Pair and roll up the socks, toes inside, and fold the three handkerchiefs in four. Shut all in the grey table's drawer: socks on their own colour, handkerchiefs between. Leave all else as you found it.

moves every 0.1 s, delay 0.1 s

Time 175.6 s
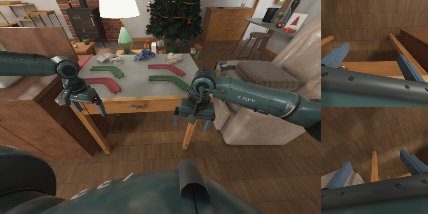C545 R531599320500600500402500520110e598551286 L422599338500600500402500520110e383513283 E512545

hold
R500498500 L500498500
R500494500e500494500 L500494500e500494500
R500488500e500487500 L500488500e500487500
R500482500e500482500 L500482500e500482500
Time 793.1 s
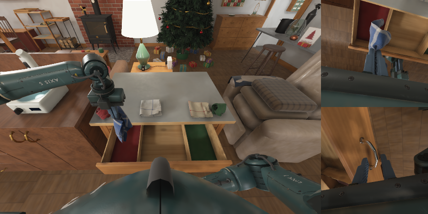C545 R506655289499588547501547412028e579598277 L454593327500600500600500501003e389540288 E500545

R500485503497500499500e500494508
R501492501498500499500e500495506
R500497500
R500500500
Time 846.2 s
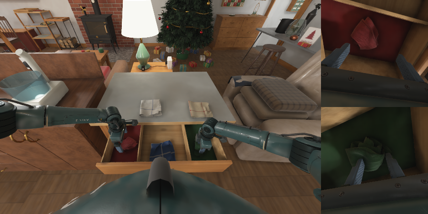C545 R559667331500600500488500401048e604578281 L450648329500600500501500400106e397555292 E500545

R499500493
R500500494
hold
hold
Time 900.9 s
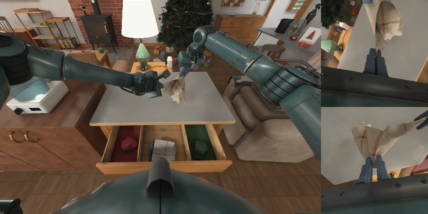C545 R527579388477592531403482482010e578541308 L502588374538557572521571433002e421523305 E500545

hold
hold
hold
hold
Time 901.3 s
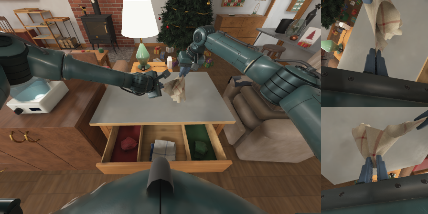C545 R527579388477592531403482482010e578541308 L502588374538557572521571433002e421523305 E500545

hold
hold
hold
hold
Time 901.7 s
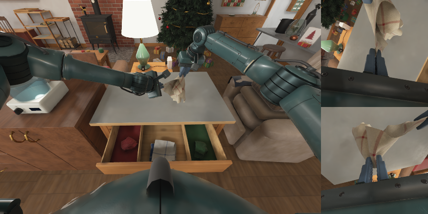C545 R527579388477592531403482482010e578541308 L502588374538557572521571433002e421523305 E500545

hold
hold
R500500500500500500519
hold
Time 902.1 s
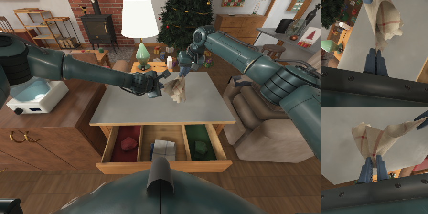C545 R527579388477592531403482482012e578541308 L502588374538557572521571433002e421523305 E500545

hold
hold
R500499500
hold
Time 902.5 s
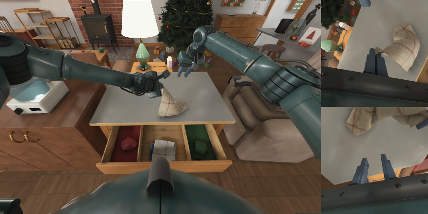C545 R528579388477592531403482482029e578541308 L502588374538557572521571433002e421523305 E500545

R500499500
R501499500 L500498500
R503498499499501502500 L499494499499501500500
R506498498498501505500 L499488499498501500500
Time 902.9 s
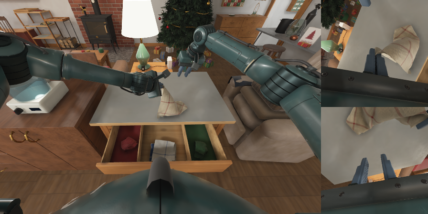C545 R528578388477592531403482482029e578541308 L502588374538558572521571433002e421523305 E500545

R509498497498502507500 L499483499497501499500
R512498497498503509500e516502495 L498479498496501499500e501475493
R514498497497503510500 L497474498496502500500
R515498496497503511500 L498471497496502500500e500472490
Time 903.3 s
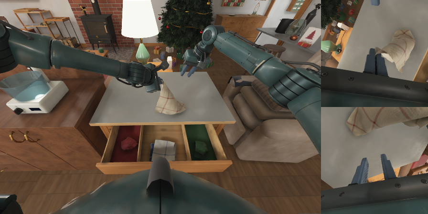C545 R532577387467590529406470486029e583542306 L501580374540560569520567429002e420515303 E500545

R515498495497503512500 L498471497495502500500e497479490
R514499496496503512500 L498472498495502500500e495484491
R512499496496503512500 L499472498495502499500e494490493
R510500495497503511500 L500474497495501499500e493495495
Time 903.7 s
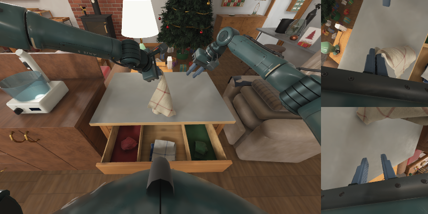C545 R539577385451583526413451493029e592546302 L500566372543565562518561423002e418505298 E500545

R509502494497503510500 L500476497495501499500e495495495
R508503493497503510500 L501475497495502500500
R508504492497503511500 L501474497495502500500
R508506491497503512500 L502472497495502499500
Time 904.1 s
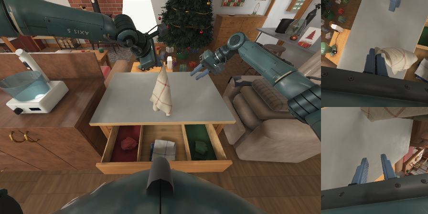C545 R543577383441577525420440498029e596549299 L501556371544569557517556419002e417503297 E500545

R508507490496503512500 L502473497495502499500
R508508490496504512500 L502473497495502499500
R507508489497504512500 L502473497495502499500
R507508489497503512500 L503474497495502500500
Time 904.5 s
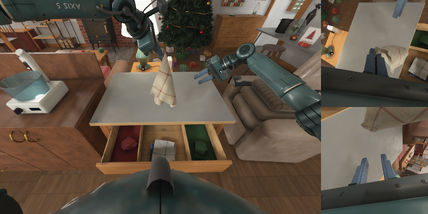C545 R546580379429566525433426506029e602555294 L501544370547572551515550415002e416502296 E500545

R506508490497502511500 L503476496495501500500
R506508492497502510500 L502478497496501499500
R504507492497503509500 L502480498497501499500
R504505493498502507500 L501484499497501500500
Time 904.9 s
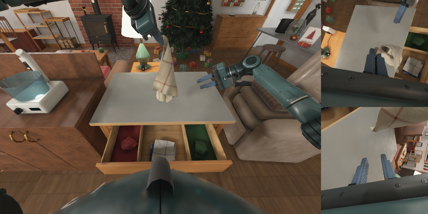C545 R549584375420555525446417512029e607562288 L502533369548575545514544411002e418500296 E500545

R503504494498501506500 L501487498497501500500
R502503497499501504500 L501491499
hold
hold
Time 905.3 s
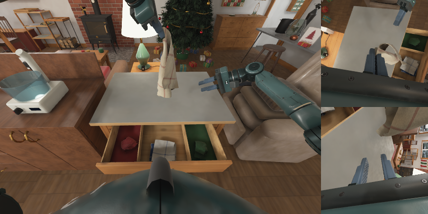C545 R550585373417550525452413515029e609565285 L503528368549576542513541410002e421499296 E500545

hold
hold
hold
hold
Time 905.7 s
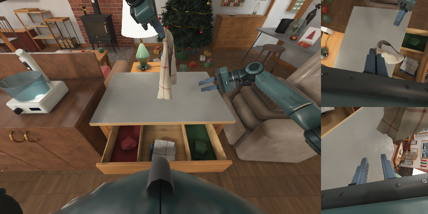C545 R550585373417550525452413514029e609565285 L503528368549576542513541410002e421499296 E500545

hold
hold
hold
hold
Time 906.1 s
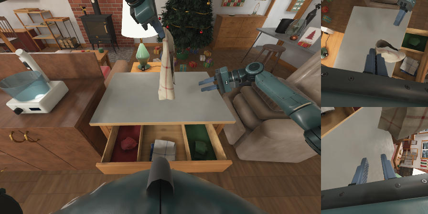C545 R550585373417550525452413514029e609565285 L503528368549576542513541410002e421499296 E500545

hold
hold
hold
hold
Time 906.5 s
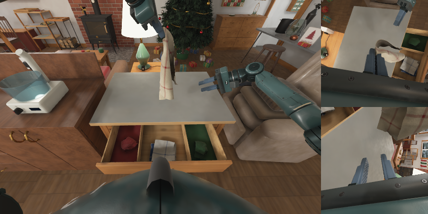C545 R550585373417550525452413514029e609565285 L503528368549576542513541410002e421499296 E500545

hold
hold
hold
hold
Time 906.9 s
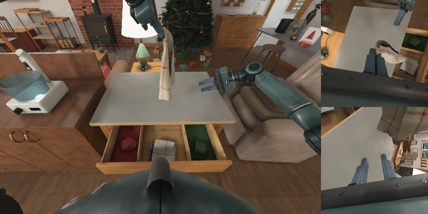C545 R550585373417550525452413514029e609565285 L503528368549576542513541410002e421499296 E500545

hold
hold
hold
hold
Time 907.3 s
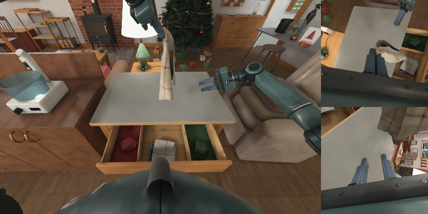C545 R550585373417550525452413514029e609565285 L503528368549576542513541410002e421499296 E500545

hold
hold
hold
hold
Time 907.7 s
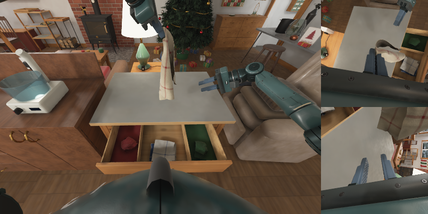C545 R550585373417550525452413514029e609565285 L503528368549576542513541410002e421499296 E500545

hold
hold
hold
hold
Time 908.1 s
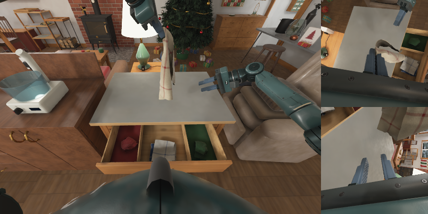C545 R550585373417550525452413514029e609565285 L503528368549576542513541410002e421499296 E500545

hold
hold
hold
R498498496504500498494
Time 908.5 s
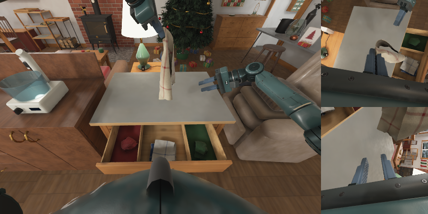C545 R550585373417550525452413514029e609565285 L503528368549576542513541410002e421499296 E500545

R495497492507500496500
R494497490510501494500
R494497489511501493500e516494484
R493496487513500493500e516494483
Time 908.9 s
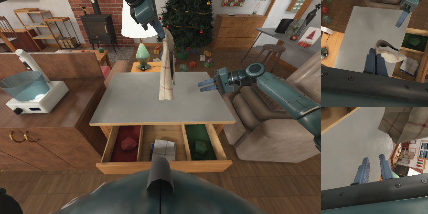C545 R548584369421552532446416505023e612565281 L503528368549576542513541410002e421499296 E500545

R492495486514500492500
R491495485514501492500
R491495484515501492500
R491494484516500491500
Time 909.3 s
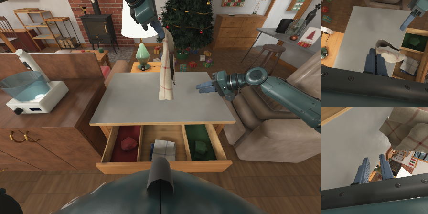C545 R545582363428553544437423489023e619563274 L503529368549576542513541410002e421499296 E500545

R490494485516500491500
R490494486515500491500
R489494486515501491500
R489494488515501491500
